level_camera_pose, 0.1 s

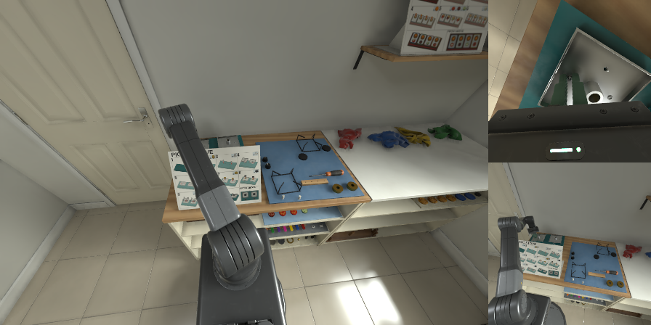R -342 687 810, 0 100 1, 71 0 70, 8. Base. Head -6 46. Camera 759, 0 72 69, 100 0 0
R415672453500600501571500570008 B500500500 E500500

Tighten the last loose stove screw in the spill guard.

R415672452500600500571500570000
